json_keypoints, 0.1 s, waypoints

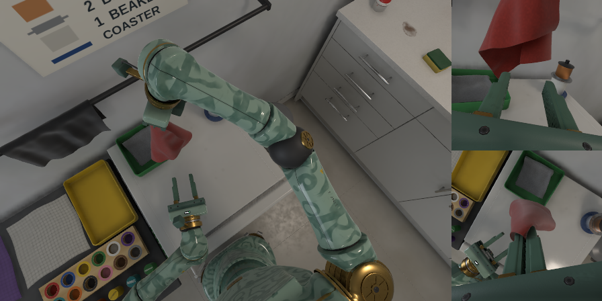R 602 -87 1280, 24 23 -94, 69 -72 0, 2. L 501 -46 1041, 92 -38 -3, -38 -92 1, 43. Base. Camera 307 -72 1795, 25 -18 -95, -58 -82 0
{"right": {"points": [572.8, -115.1, 1392.6, 594.4, -79.3, 1279.6, 609.4, -95.1, 1279.6]}, "left": {"points": [390.6, 0.1, 1044.7, 489.5, -74.7, 1041.6, 513.5, -16.4, 1041.2]}, "base": [0.0, 0.0, 0.000]}

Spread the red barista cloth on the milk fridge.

{"right": {"points": [576.9, -117.4, 1392.6, 597.1, -80.5, 1279.8, 612.0, -94.4, 1279.8]}, "left": {"points": [397.0, -7.6, 1038.2, 495.6, -83.1, 1040.5, 520.0, -24.3, 1040.2]}, "base": [0.1, 0.2, 0.000]}
